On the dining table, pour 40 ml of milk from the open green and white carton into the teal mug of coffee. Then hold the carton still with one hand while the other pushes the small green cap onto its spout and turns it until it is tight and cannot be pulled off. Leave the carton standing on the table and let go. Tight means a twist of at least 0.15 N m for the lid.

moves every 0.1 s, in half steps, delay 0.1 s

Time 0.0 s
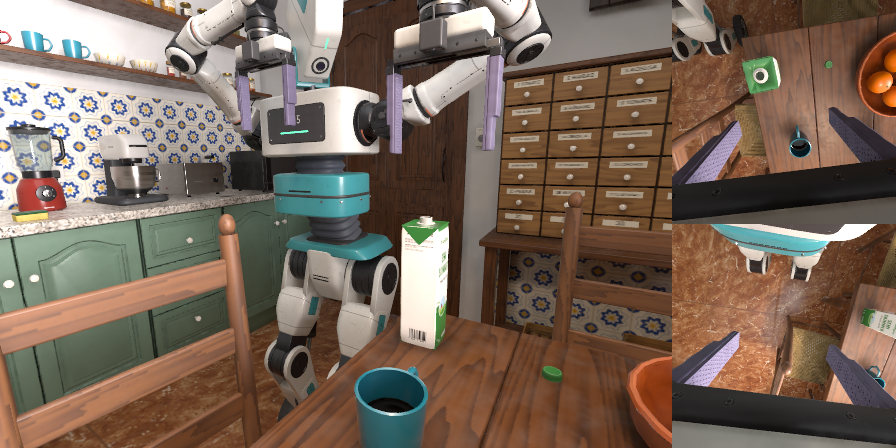C511 R463482447500600500582500443128e403428491 L540498381500600500582500443128e594443433

hold
L504502499502506499500
L512506499503512498500
L527514496507526493500
L541520493511540488500
L550526488515554483500e485494486
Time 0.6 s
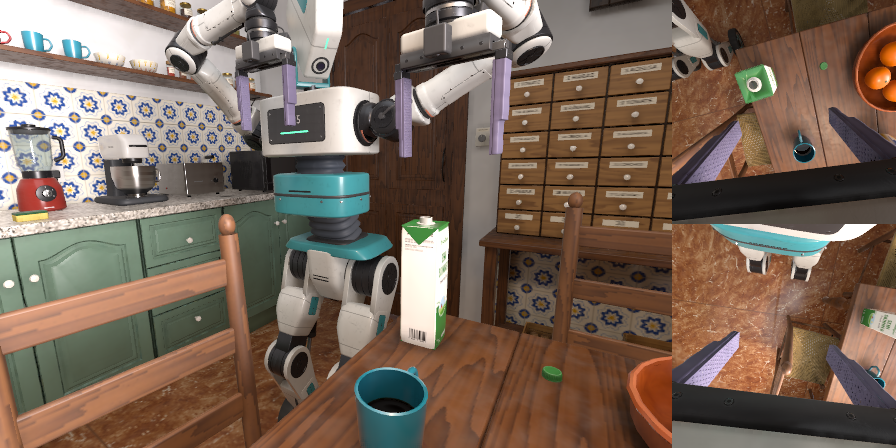C511 R463482447500600500582500443128e403428491 L544500381504600503573500432128e594444432

L560530481516566477500e476476487
L565530474514570471500e475478485
L565530467510572469500e480492482
L561532458507572468500e484498484
L556528451503572466500
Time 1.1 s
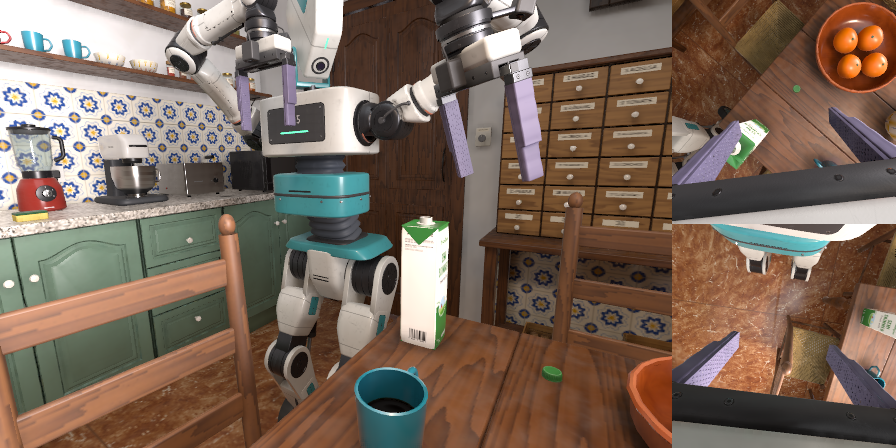C511 R463482447500600500582500443128e403428491 L561509374531595505519499402128e589442428

L550526446498572465500
L544524440493574466500
L539524437488574469500
L533524436485574471500
L526522436480574475500
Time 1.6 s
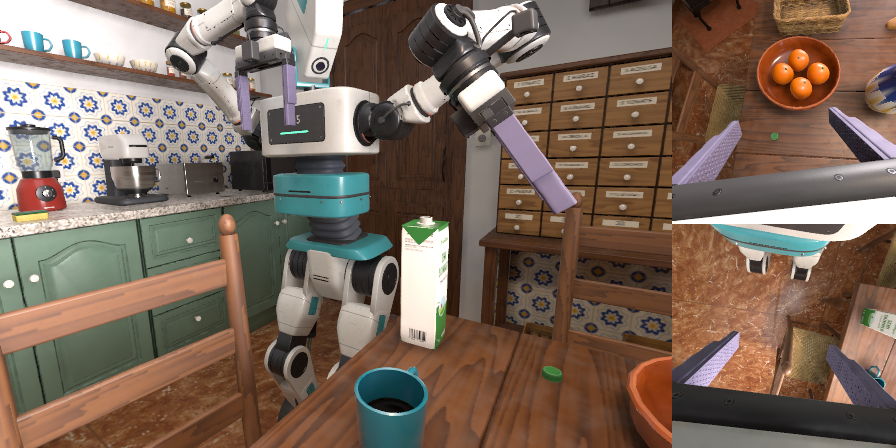C511 R463482447500600500582500443128e403429491 L573516358552580471452500412128e590444427

L517520437478574479500
L511520442480574485500
L506520449480574489500
L502518457483574493500
L497518468485574496500
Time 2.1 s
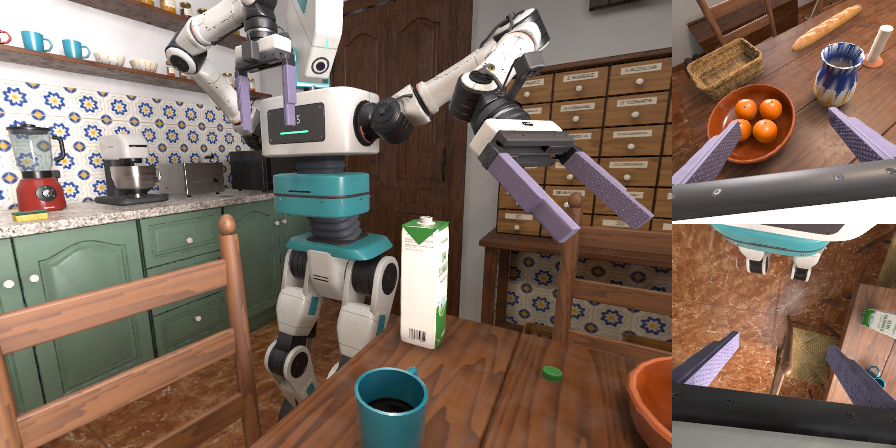C511 R463482447500600500582500443128e403429491 L577522342527563427407500465128e597441441

L494518477487570499500
L491518487491568501500
L489518498496566501500
L487518506498566501500
L487516514500566500500
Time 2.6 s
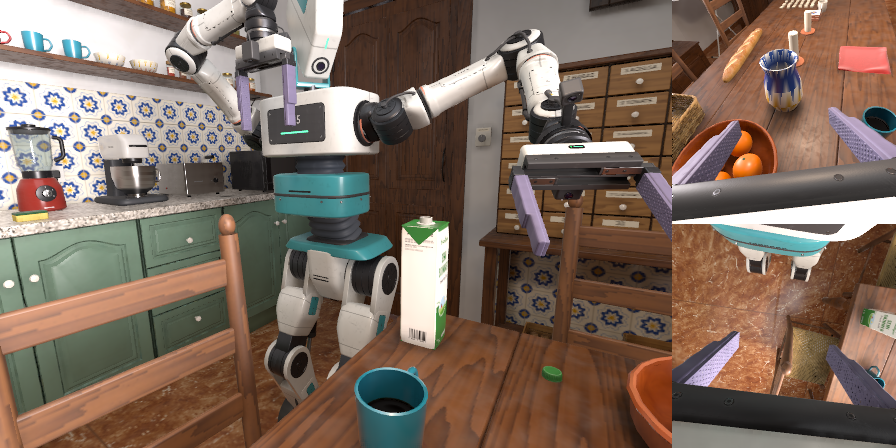C511 R463482447500600500582500443128e403429491 L575526338476556420404500529128e605447453

L486516522503566501500e508536480
L484516533503566498500e501530466
L481518542505568497500
L480516555505572497500
L478518566505576494500
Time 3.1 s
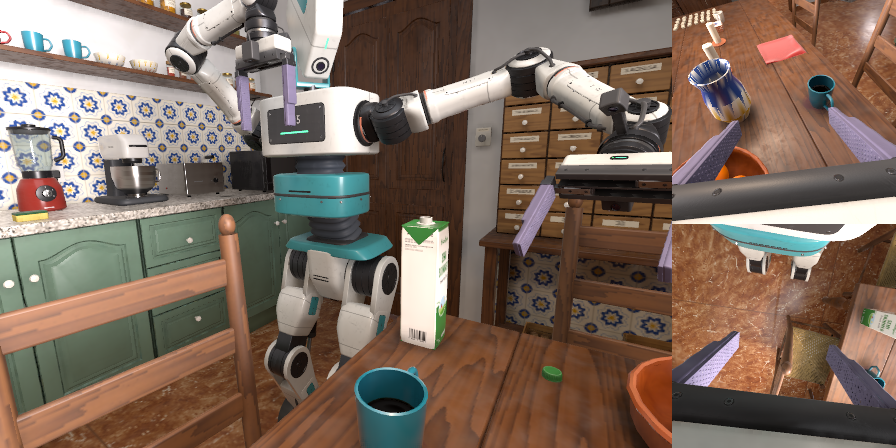C511 R463482447500600500582500443128e403429491 L571531346435558451441501580128e607457447

L477518579504578492500
L475518590503580493500
L471516598503580498500
L464514605504578502500
L461512605503572508500
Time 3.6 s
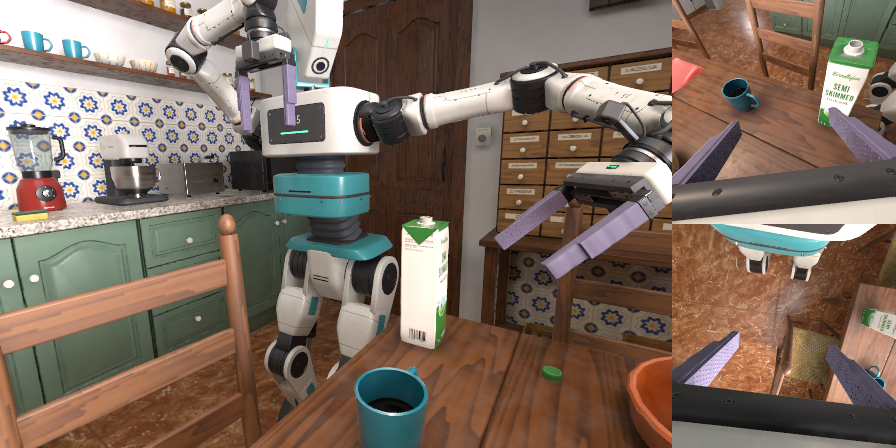C511 R463482447500600500582500443128e403428491 L565536370422562508510500600128e603467435

L459508596502562511500
L466504574505548511500
L474500550507532510500
L484500526505516507500
L494500512
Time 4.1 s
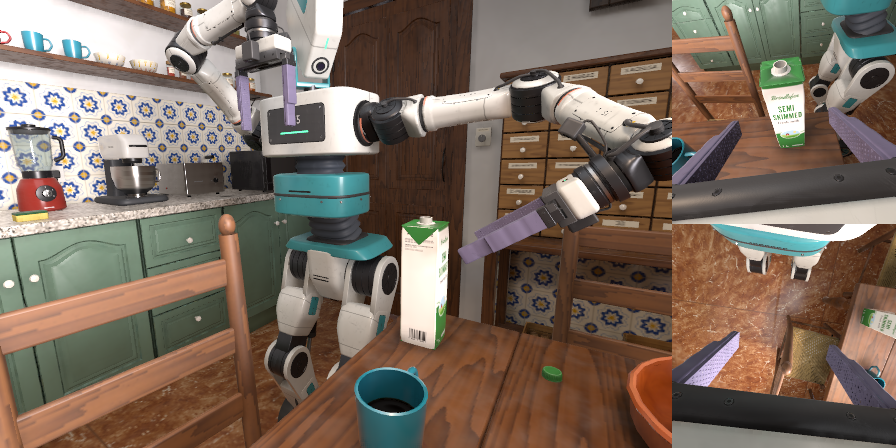C511 R463482447500600500582500443128e403428491 L556537390429555544552500585128e601472430

hold
L500500500
hold
L496502501501500502500
L489504505502500503500
L479508512505500507500
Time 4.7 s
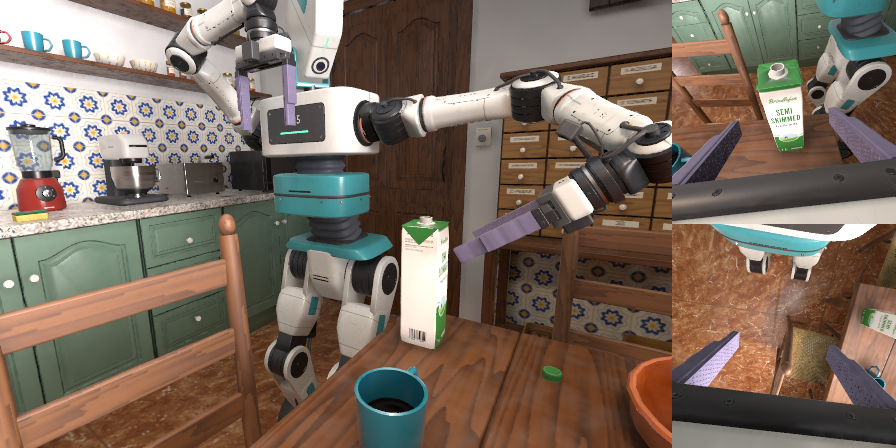C511 R463482447500600500582500443128e403429491 L556537390429554545553500585128e601472430

L469510519507500510492
L461516525509502513500
L453520530510502518500
L450524532511500519500
L450526532511500516492
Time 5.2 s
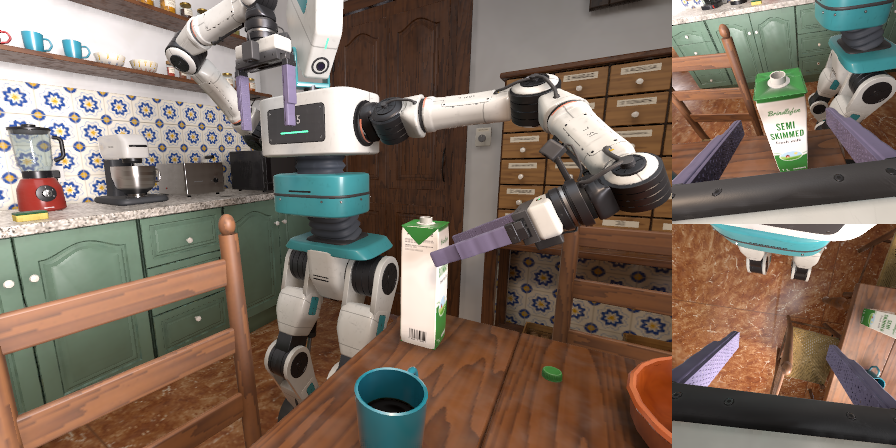C511 R463482447500600500582500443128e403429491 L547541396424543549554500584120e600475428

L454524529510500515500
L461520525509498513492
L471514518505498511500
L480510514505500507492
L490506507502500503500
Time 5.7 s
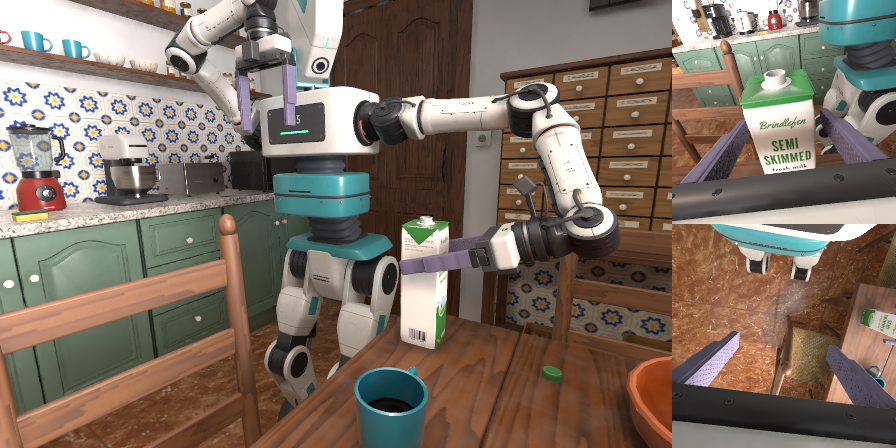C511 R463482447500600500582500443128e403429491 L535547403419528551553500585104e598480426

L497502502
hold
L502500499500500500492
hold
L500500500500500500492
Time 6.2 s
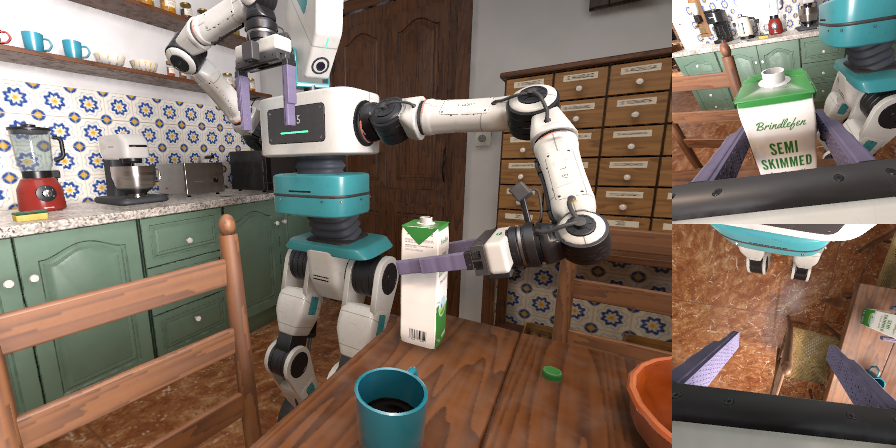C511 R463482447500600500582500443128e403429491 L534547404418526552553500585088e598480425

hold
L500500500500500500492
hold
L500500500500500500492
hold
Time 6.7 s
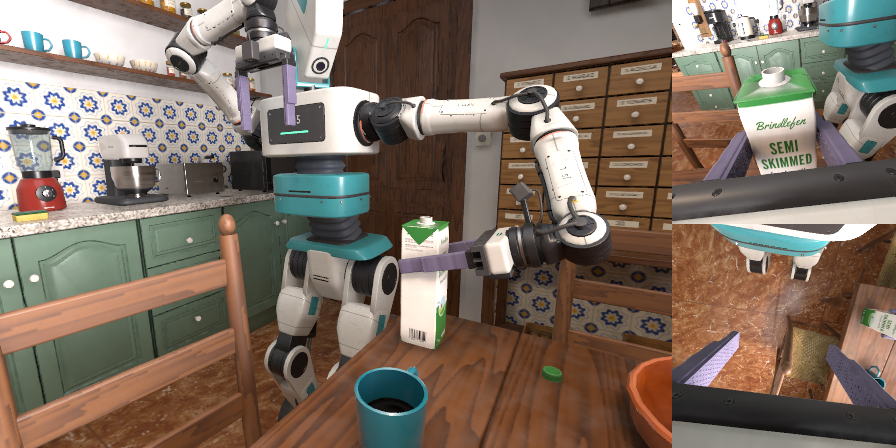C511 R463482447500600500582500443128e403429491 L534548404418526552553500585072e598480425

L500500500500500500492
hold
hold
hold
L499490498500500500492
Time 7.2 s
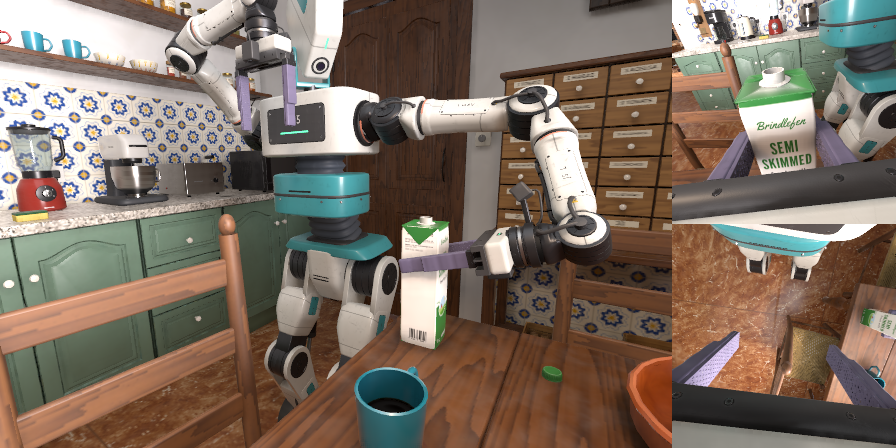C511 R463482447500600500582500443128e403429491 L534547404418526552553500585067e598480425

L497478495500496500500
L492462488500488500500
L486452480500480500500
L480446470500470500500
L473448461502462499500
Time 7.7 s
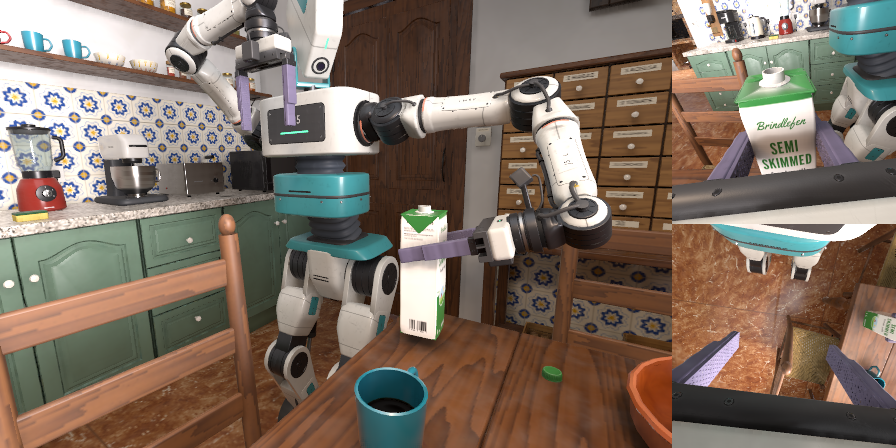C511 R463482447500600500582500443128e403429491 L532541402414526544546500589067e600475428

L469460451507458495500
L466470443513456494500
L462482439519456492500
L460490438523458491500
L460498438526460492500
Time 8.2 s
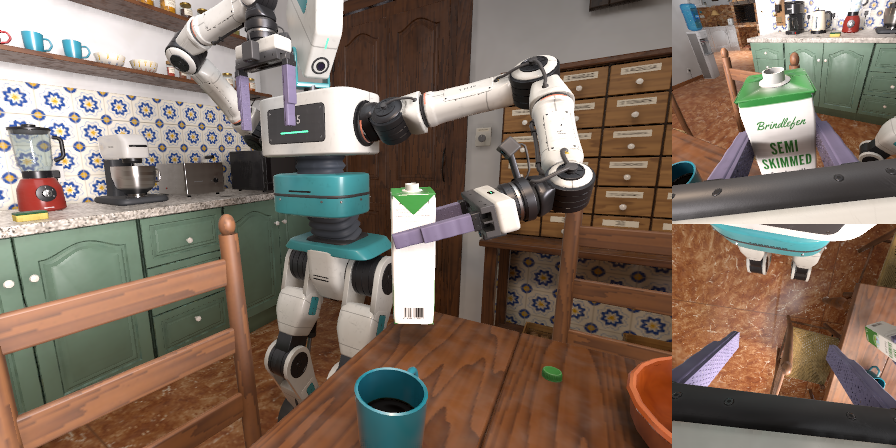C511 R463482447500600500582500443128e403429491 L523531388405529511509490599067e604464436

L461506437528462491500
L462514439530464494500
L461518440531464496500
L462522441532464497500
L463526443534464501500
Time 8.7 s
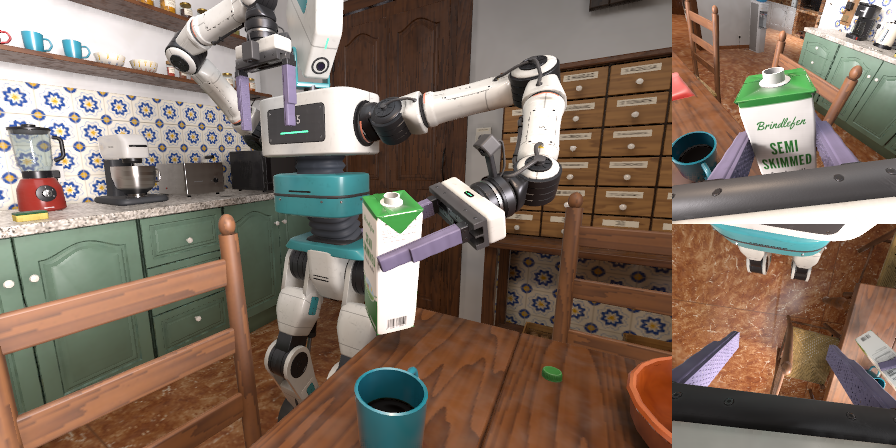C511 R463482447500600500582500443128e403428491 L513534371407535487474465590067e603465434

L465532446536464502500
L468536450537466504500
L471540454536468507500
L474542459535470508500
L481538469535474508500
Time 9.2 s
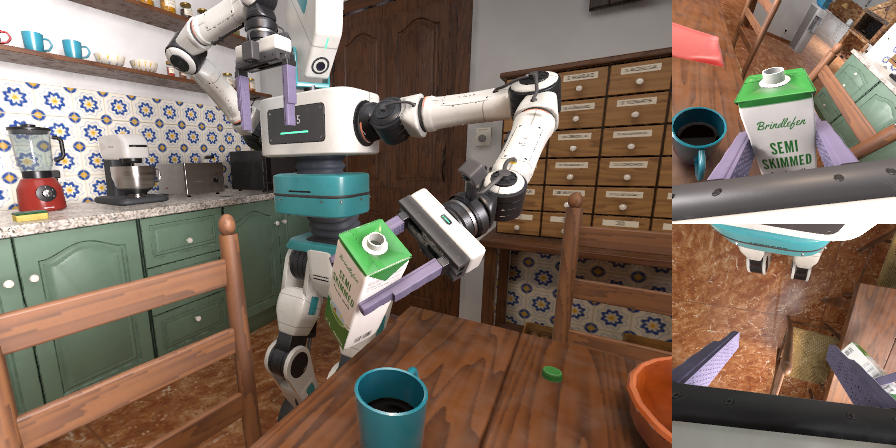C511 R463482447500600500582500443128e403428491 L503543357413540470451439562067e599475427

L486532480534480511500
L494524487532488512500
L497516495532494512500
L499508498530498511500
L499504503528498512500
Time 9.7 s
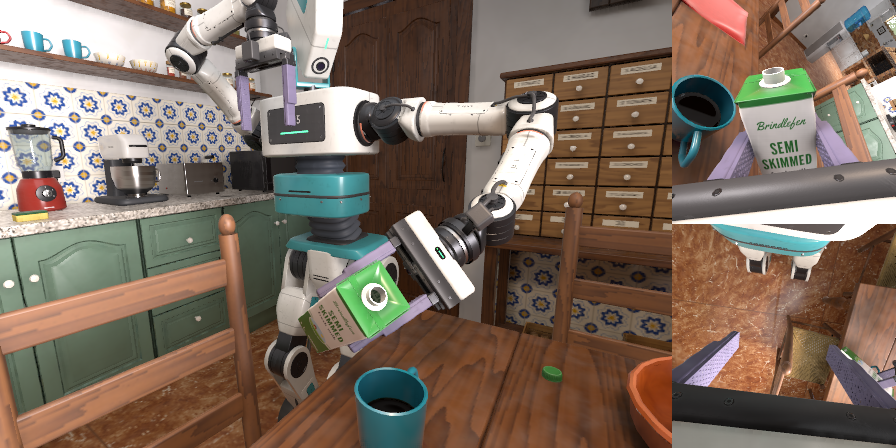C511 R463482447500600500582500443128e403428491 L500551351414542470450420532067e596484423

L498502504525498512500
L498500504523500508500
L499498506519500506500
L499498506516500506500
L499498503512500506500
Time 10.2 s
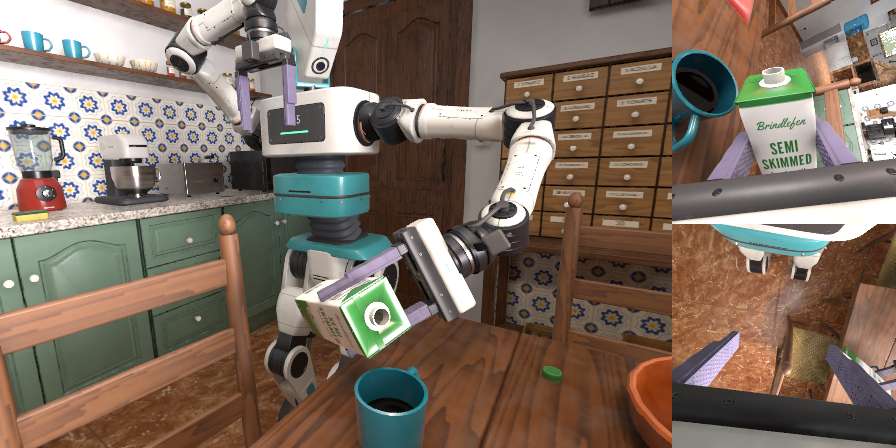C511 R463482447500600500582500443128e403429491 L499552352411540478457411514067e594487421

L500498500508500504500
L500498500507500503500
hold
hold
L499498503504500502500
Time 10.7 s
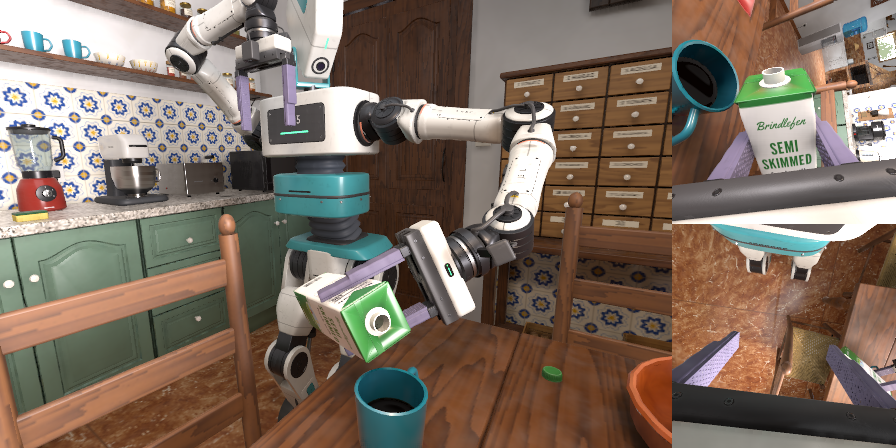C511 R463482447500600500582500443128e403429491 L499552352410539481460409508067e594488421

L498496504508500504500
L498498504511500505500
L498498504513500505500
L499498503513500505500
L499496503511500505500
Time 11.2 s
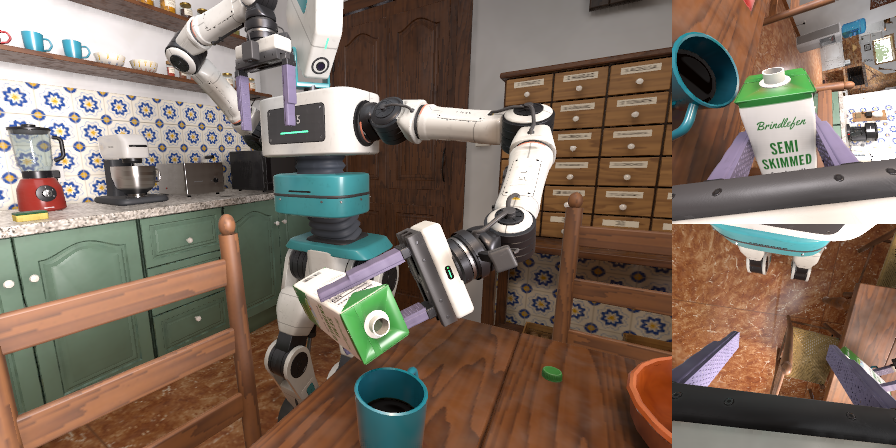C511 R463482447500600500582500443128e403429491 L499552353409537484462407502067e593489420

L501496502511498505500
L499496503512500504500
L499498503511500505500
L500498500508500504500
L500496500507500503500
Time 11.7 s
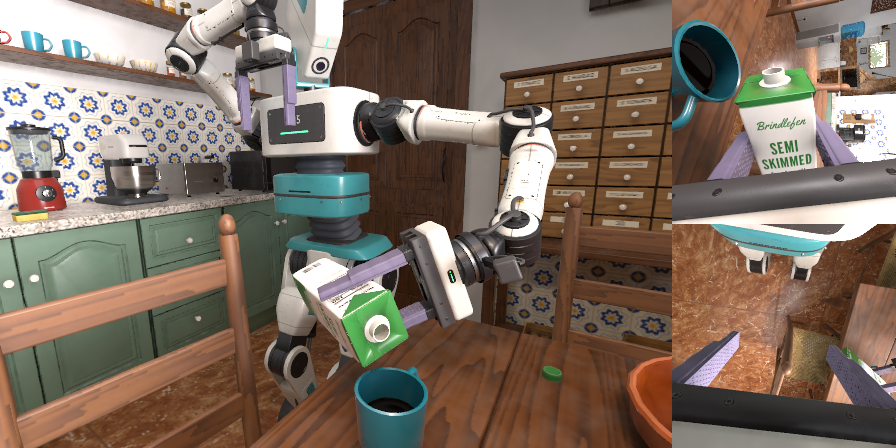C511 R463482447500600500582500443128e403429491 L499552353407535487466406493067e592490420

L500496500506500501500
hold
hold
hold
hold
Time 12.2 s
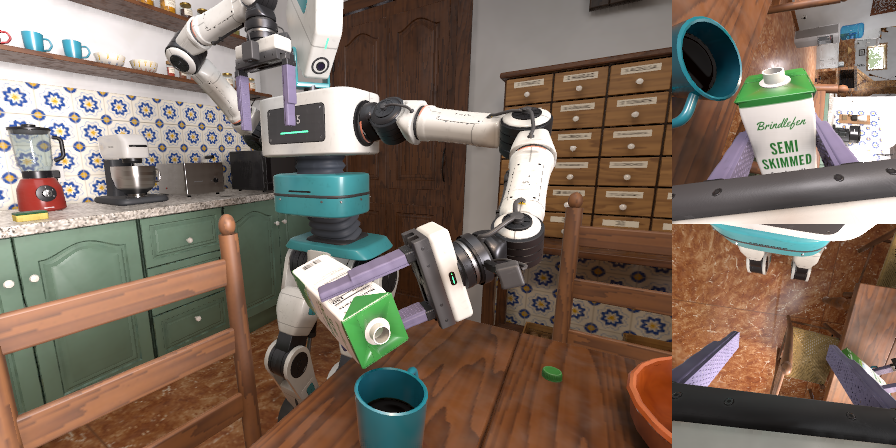C511 R463482447500600500582500443128e403429491 L499551353407534488467406490067e592491419

hold
hold
hold
L501498502501500502500
hold
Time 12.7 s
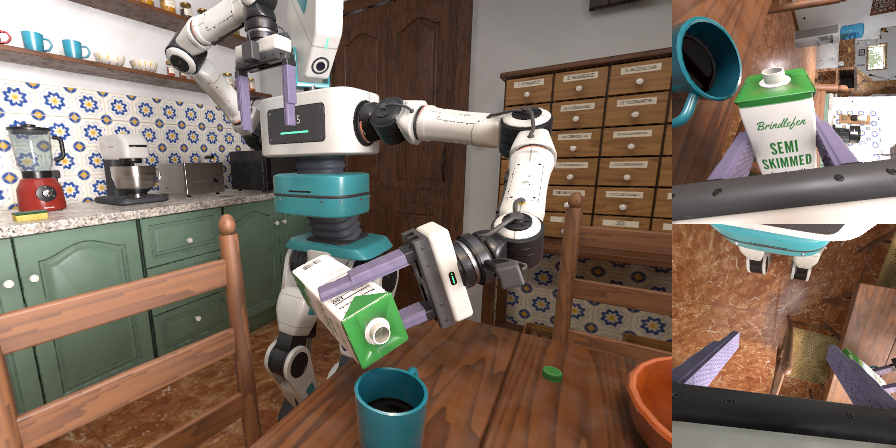C511 R463482447500600500582500443128e403429491 L499551353407534488467406490067e592491419

hold
hold
hold
hold
L500498500504500502500
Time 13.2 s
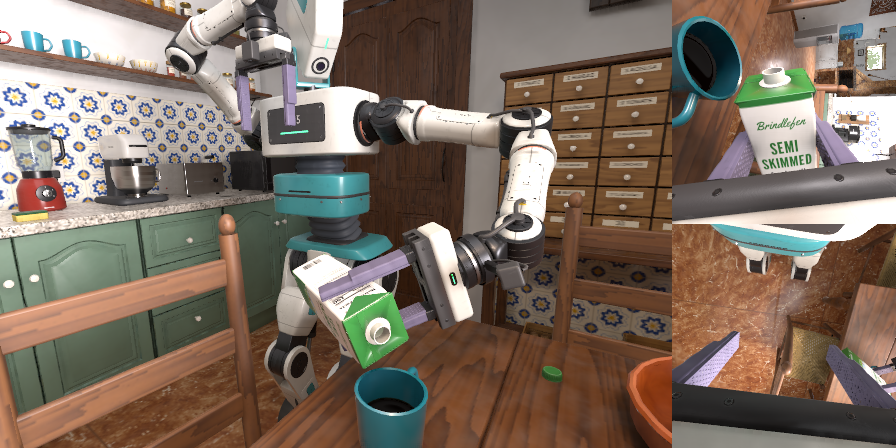C511 R463482447500600500582500443128e403429491 L499551353407534488467406490067e592491420

L500496500507500503500
L500496500507500503500
hold
hold
hold
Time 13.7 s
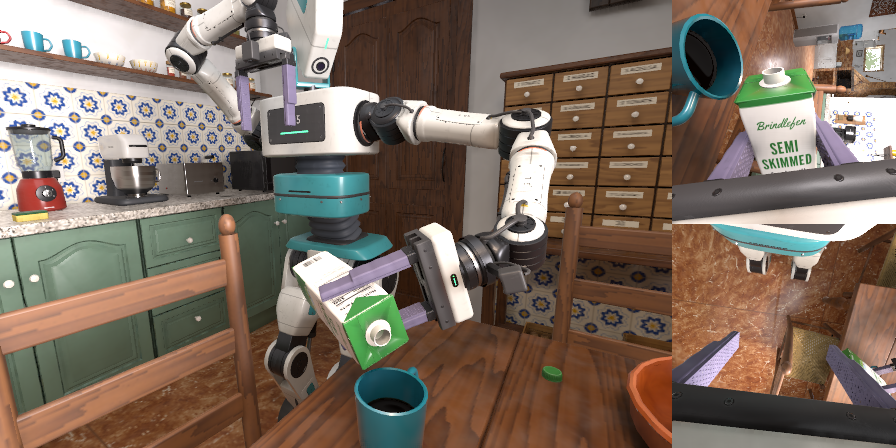C511 R463482447500600500582500443128e403429491 L499551353406533489468406487067e591491419

hold
hold
hold
hold
hold
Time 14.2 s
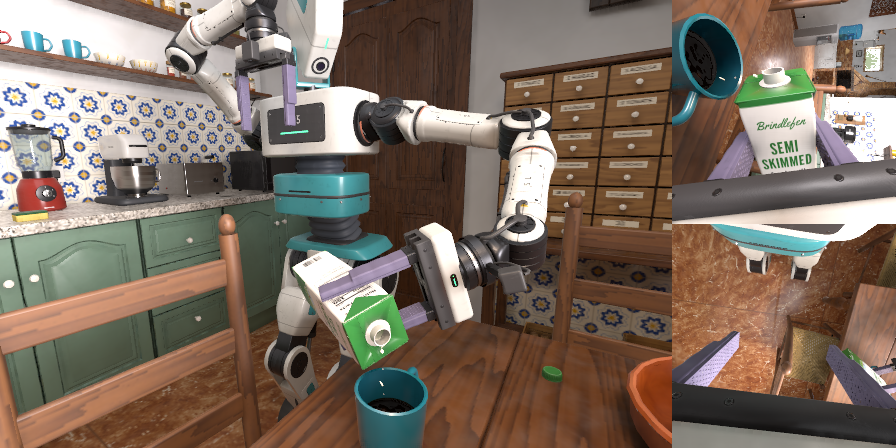C511 R463482447500600500582500443128e403429491 L499551353406533489469406487067e591491419

hold
hold
hold
hold
hold
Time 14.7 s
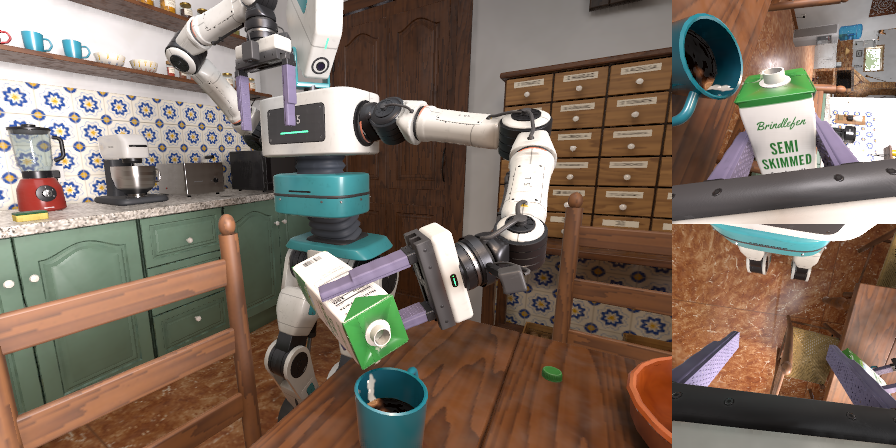C511 R463482447500600500582500443128e403429491 L499551353406533489468406487067e591491419

L500496500503500501500
L500496500507500503500
hold
hold
hold
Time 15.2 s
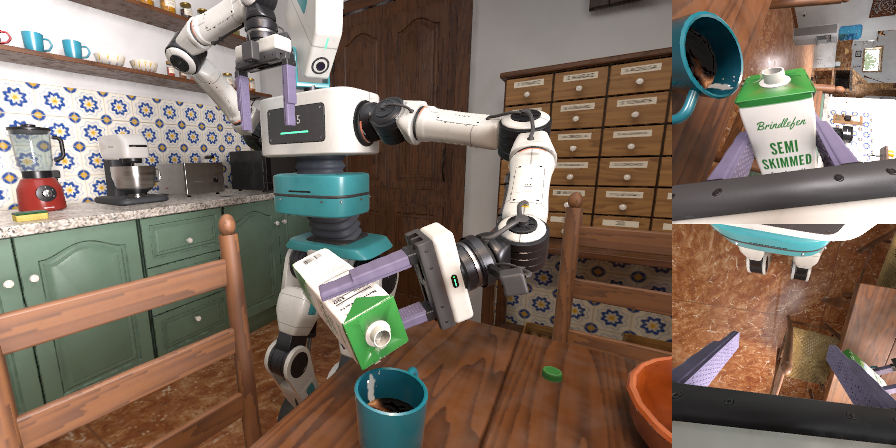C511 R463482447500600500582500443128e403429491 L499551353406532490469406484067e591492419

hold
hold
hold
hold
hold
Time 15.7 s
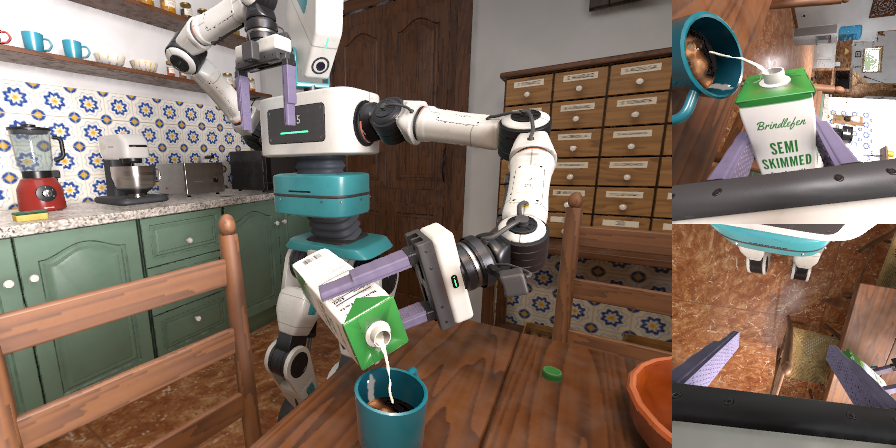C511 R463482447500600500582500443128e403429491 L499551353406532490469406484067e591492419

hold
hold
hold
hold
hold
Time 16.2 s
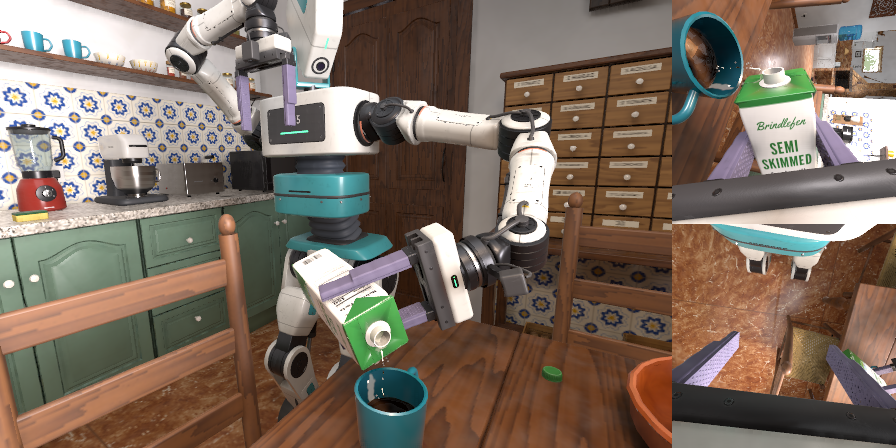C511 R463482447500600500582500443128e403429491 L499551353406532490469406484067e591492419

L501496502
L501496502504500502500
hold
hold
L498498501
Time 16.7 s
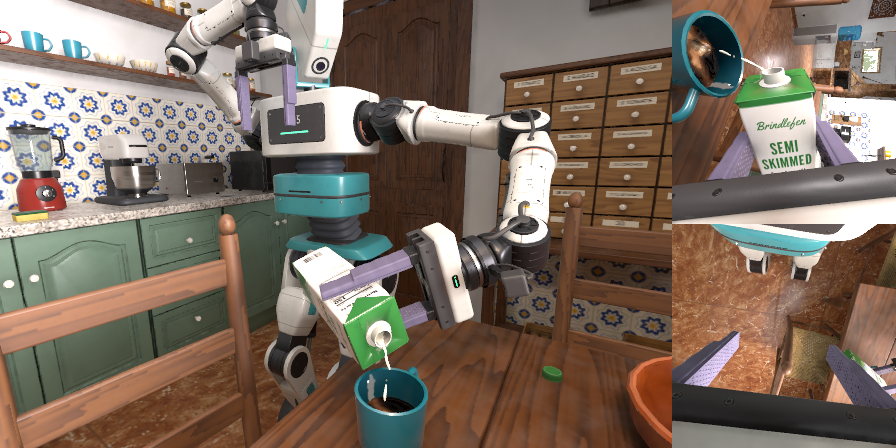C511 R463482447500600500582500443128e403429491 L499551353406532490470406483067e591492419

hold
hold
hold
hold
hold
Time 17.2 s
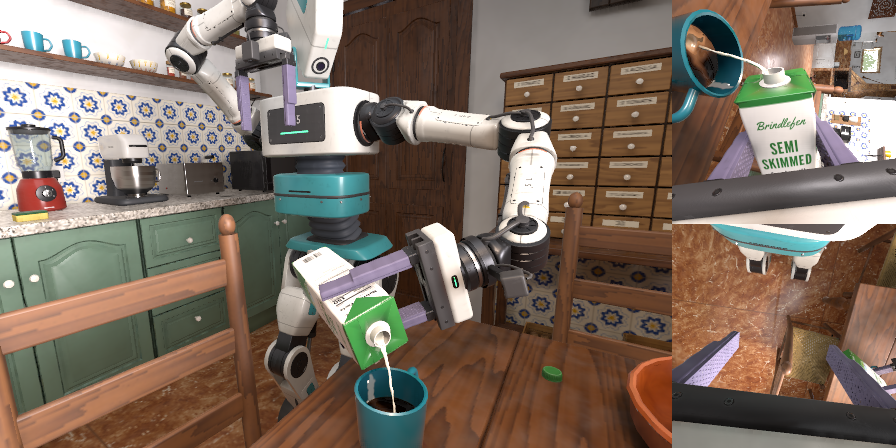C511 R463482447500600500582500443128e403429491 L499551353406532490470406483067e591492419

hold
hold
hold
hold
hold
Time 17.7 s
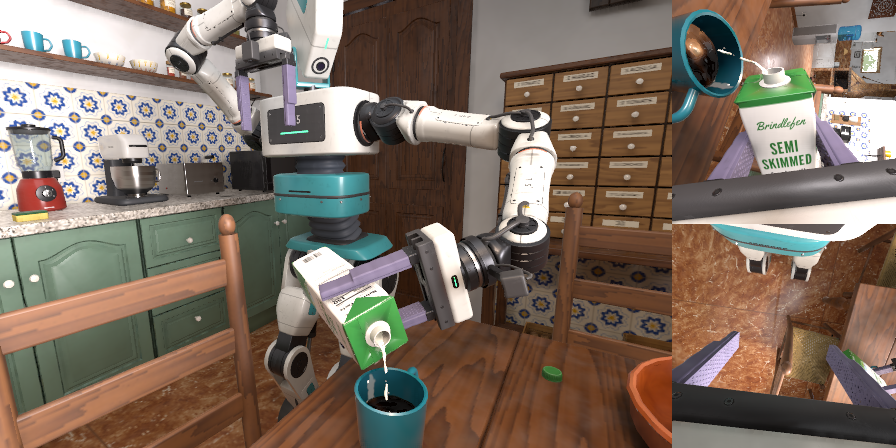C511 R463482447500600500582500443128e403429491 L499551353406532490470406483067e591492419

hold
hold
hold
hold
L500496500503500501500
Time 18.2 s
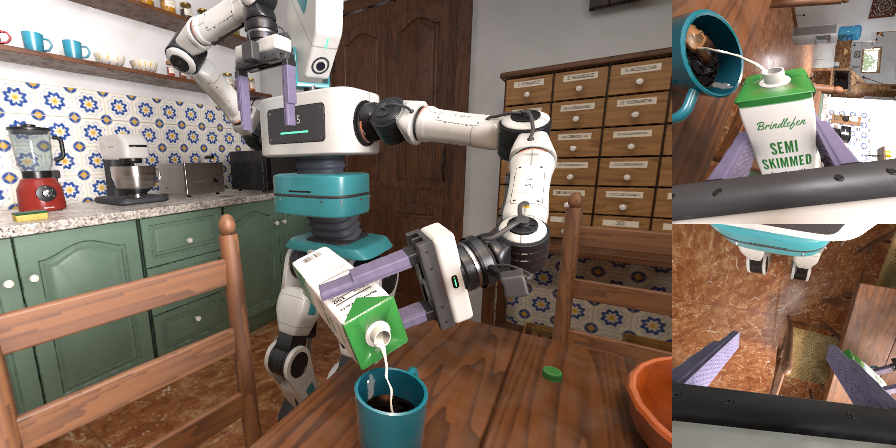C511 R463482447500600500582500443128e403429491 L499551353406532490470406483067e591492419

L500496500504500502500
hold
hold
hold
hold
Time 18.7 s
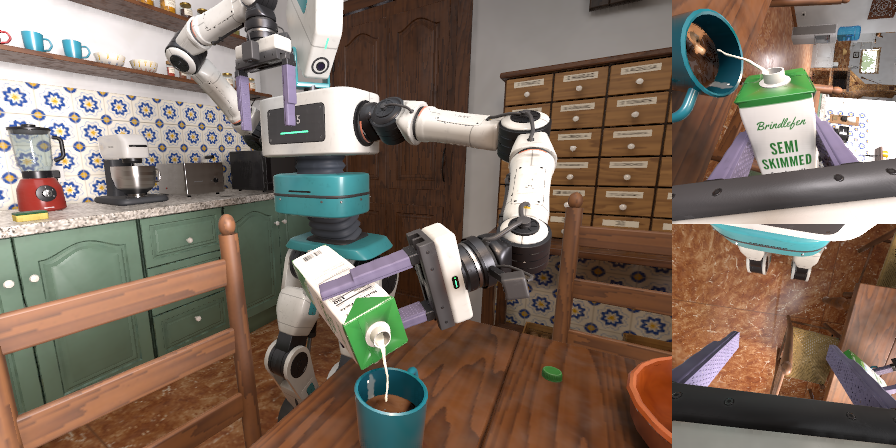C511 R463482447500600500582500443128e403429491 L499550353405531491471406482067e591492419

hold
hold
hold
hold
hold
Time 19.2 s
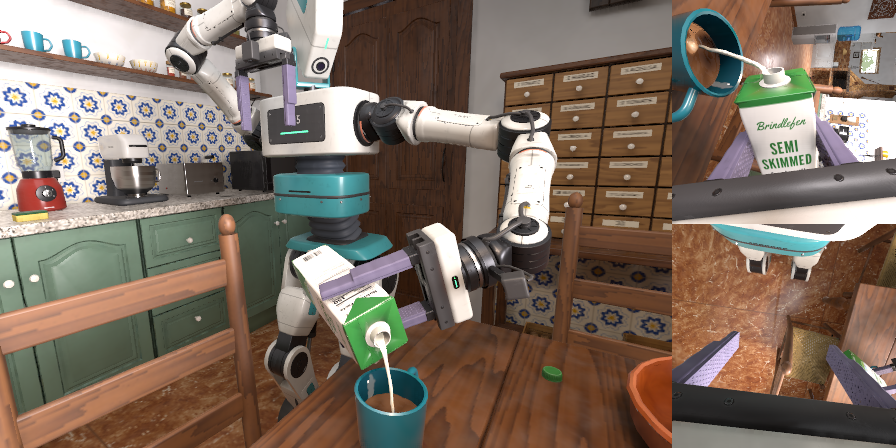C511 R463482447500600500582500443128e403429491 L499550353405531491471406482067e591492419

hold
hold
hold
hold
hold
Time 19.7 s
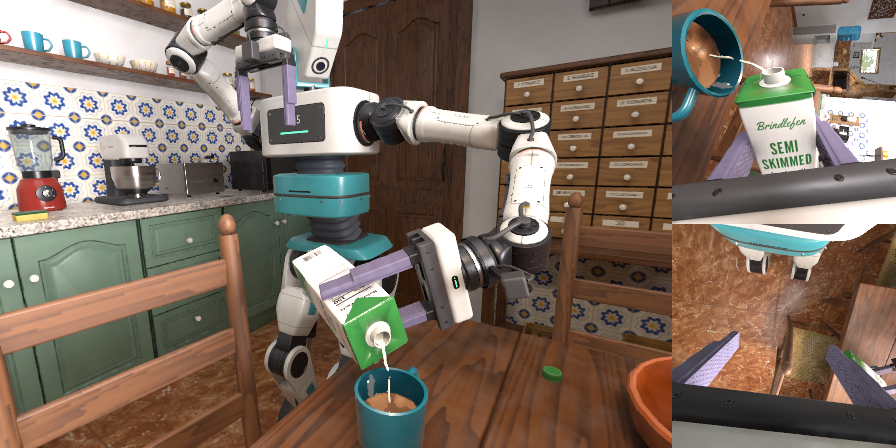C511 R463482447500600500582500443128e403429491 L499550353405531491471406482067e591492419

hold
hold
hold
hold
hold
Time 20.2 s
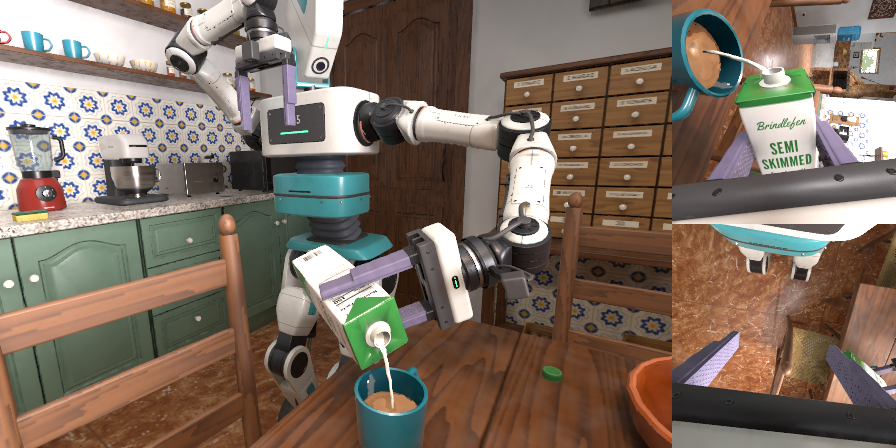C511 R463482447500600500582500443128e403429491 L499550353405531491471406482067e591492419

hold
hold
hold
hold
hold
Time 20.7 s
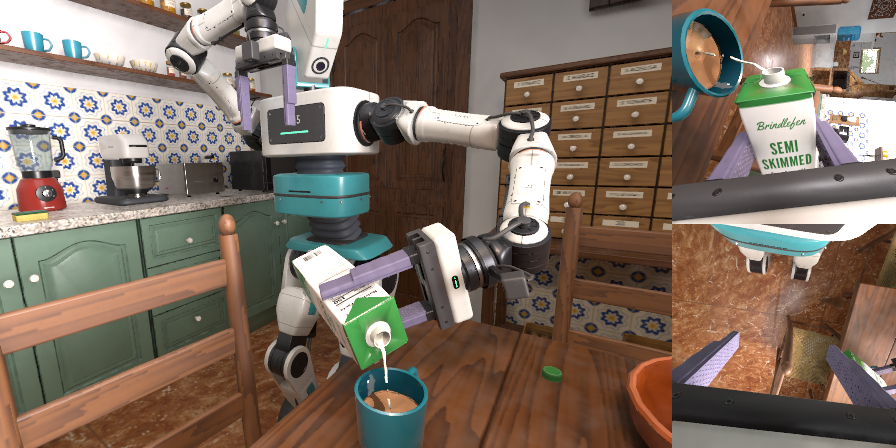C511 R463482447500600500582500443128e403429491 L499550353405531491471406482067e591492419

hold
hold
hold
hold
L501500502499500498500
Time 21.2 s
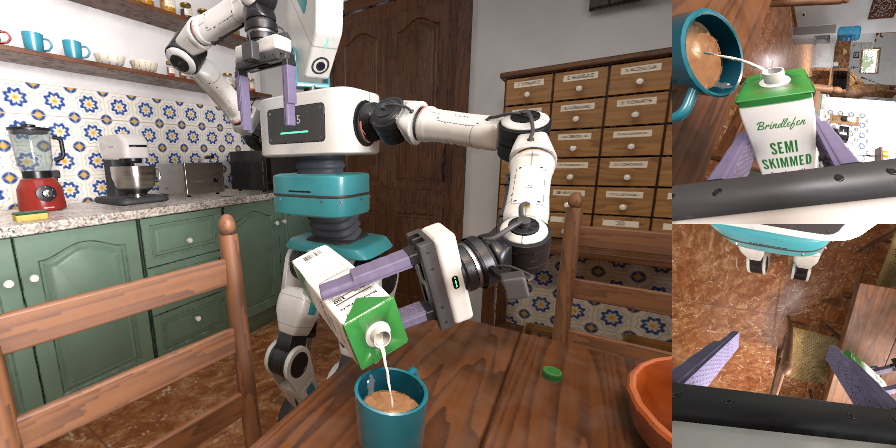C511 R463482447500600500582500443128e403429491 L499550353405531491471406482067e591492419

hold
hold
L500498500500500500500
hold
hold
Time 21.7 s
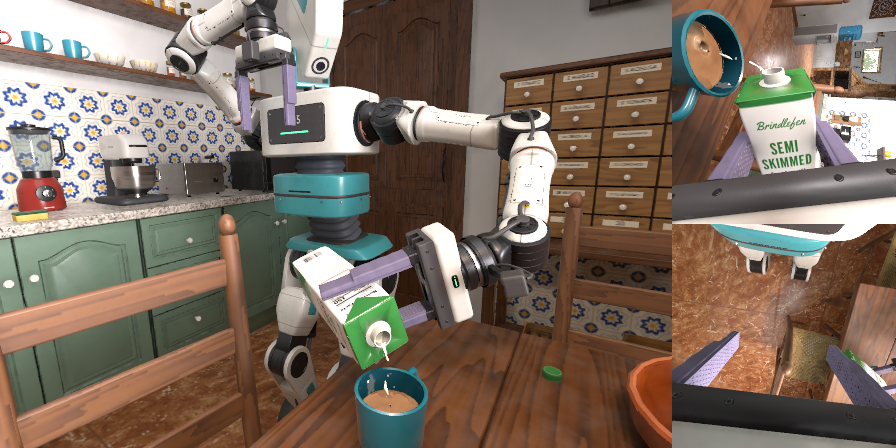C511 R463482447500600500582500443128e403429491 L499551353406532490470406483067e591492419

hold
hold
hold
hold
hold
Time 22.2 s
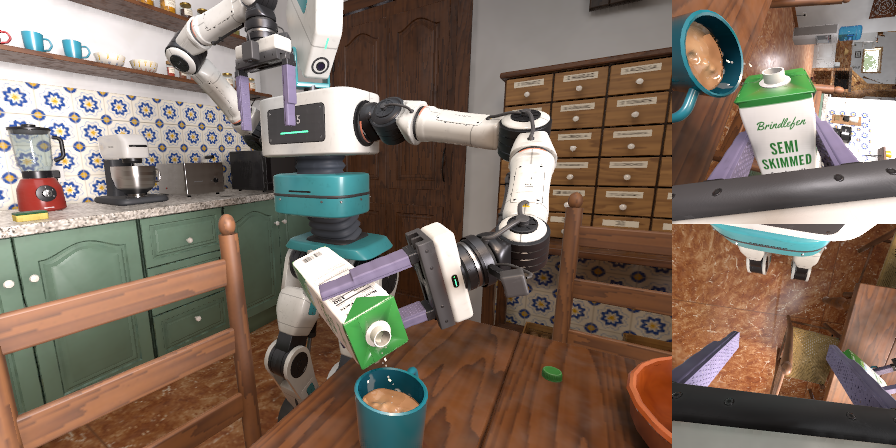C511 R463482447500600500582500443128e403429491 L499551353406532490470406483067e591492419

hold
hold
hold
hold
hold
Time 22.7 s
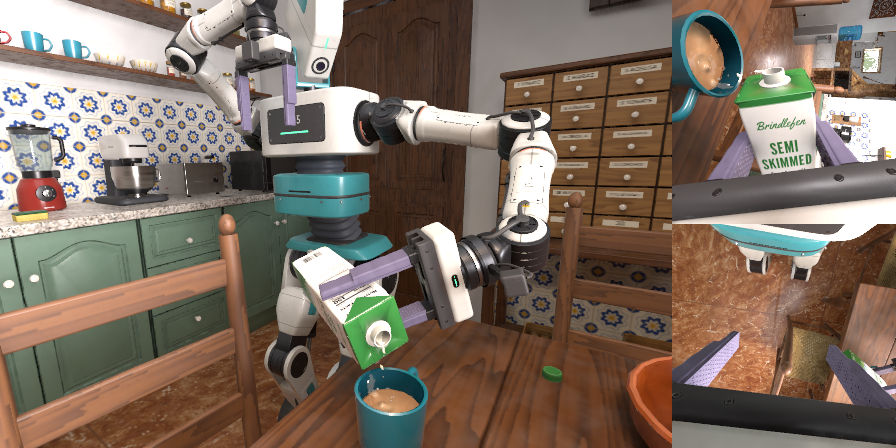C511 R463482447500600500582500443128e403429491 L499551353406532490470406483067e591492419

hold
hold
hold
hold
hold
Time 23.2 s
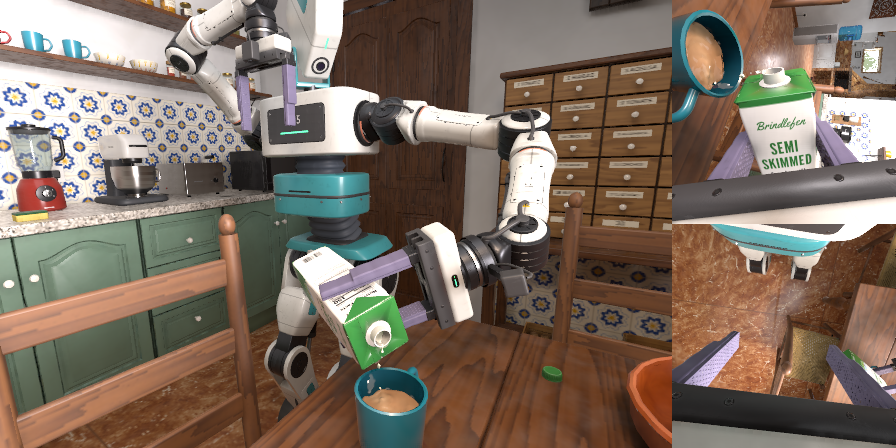C511 R463482447500600500582500443128e403429491 L499551353406532490470406483067e591492419

hold
hold
hold
hold
hold
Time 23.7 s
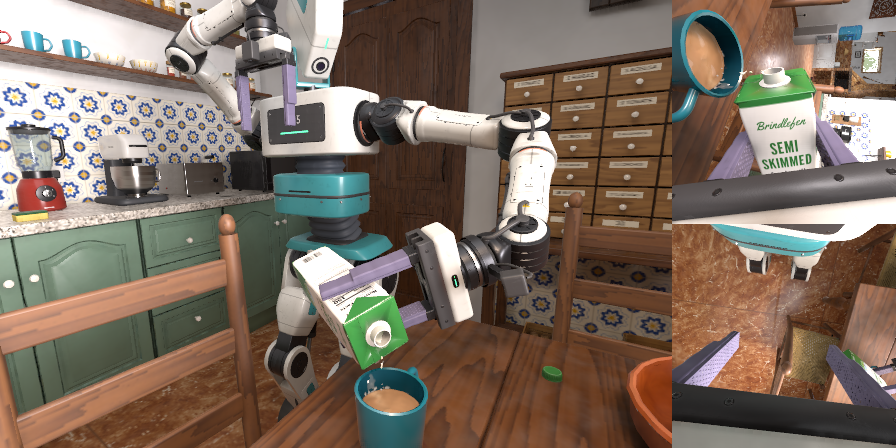C511 R463482447500600500582500443128e403429491 L499551353406532490470406483067e591492419

hold
hold
hold
hold
L500500500497500499500
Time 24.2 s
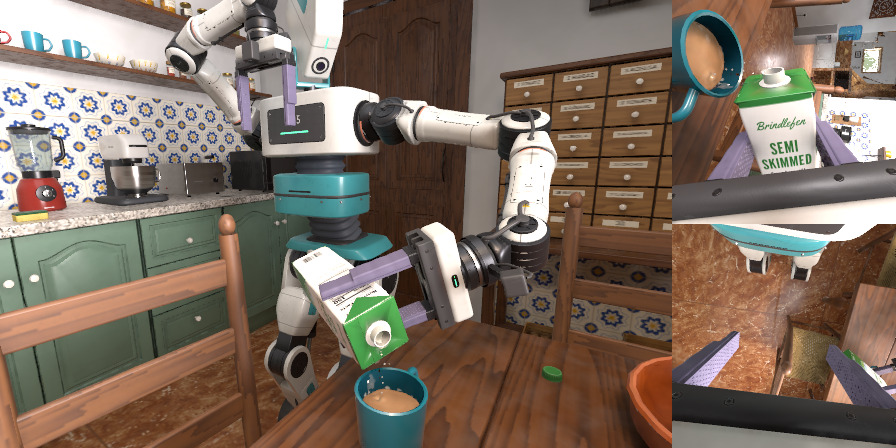C511 R463482447500600500582500443128e403429491 L499551353406532490470406483067e591492419

L500502500494500499500
L500502500491500497500
L501502502485500493500
L501502502482500491500
L502502499480500492500
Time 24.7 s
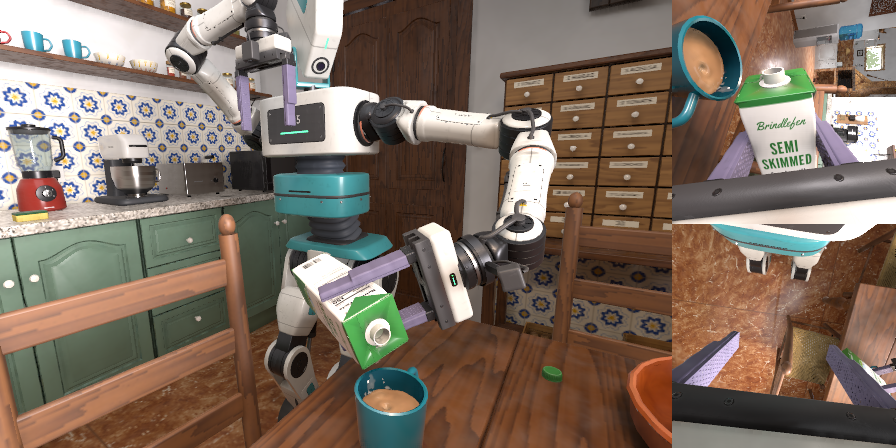C511 R463482447500600500582500443128e403429491 L499551353407534488467406490067e592491420

L502500499484500494500
L500498500488500496500
L500498500493502497500
hold
L500498500503500501500
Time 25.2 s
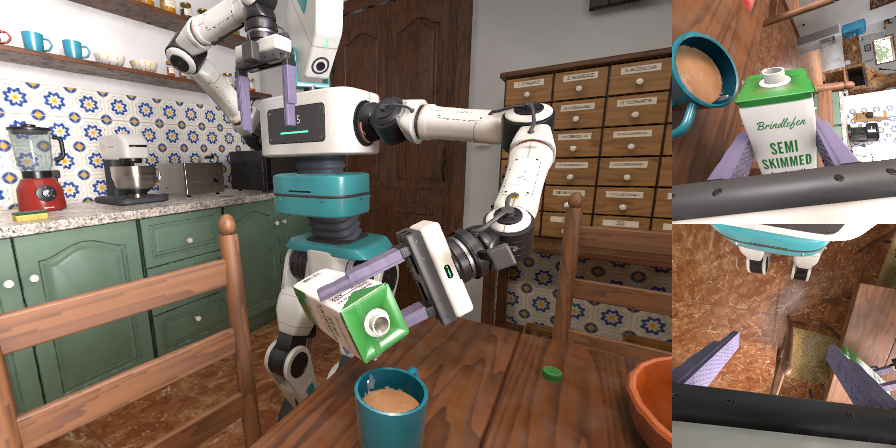C511 R463482447500600500582500443128e403429491 L499552353409538482461408504067e593488421

hold
L501498502
hold
hold
hold
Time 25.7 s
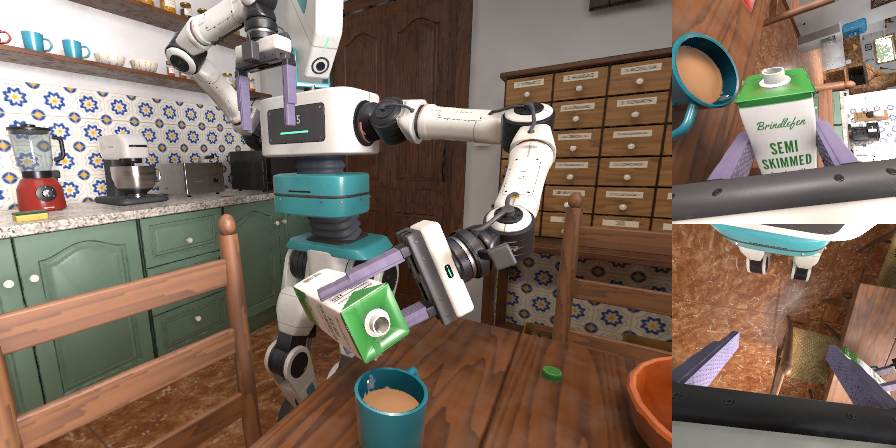C511 R463482447500600500582500443128e403429491 L499552353409538483461408504067e593488421

hold
hold
hold
hold
hold
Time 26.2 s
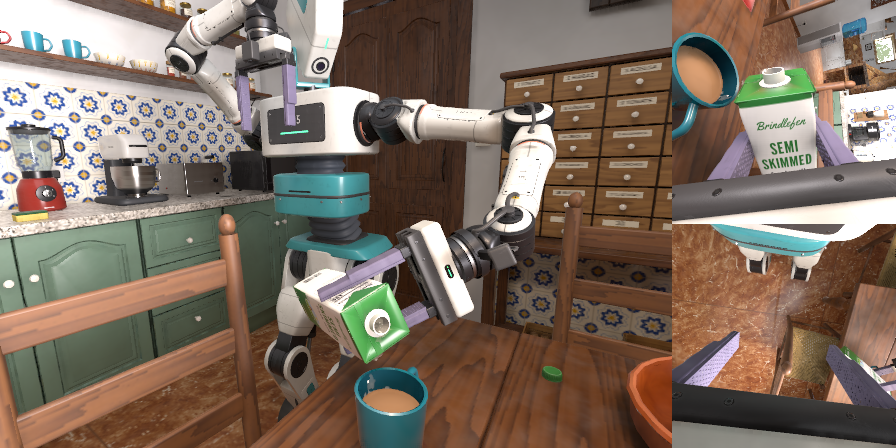C511 R463482447500600500582500443128e403429491 L499552353409538483461408504067e593488421

hold
hold
hold
hold
R507504500502504499500 L500498500496500498500
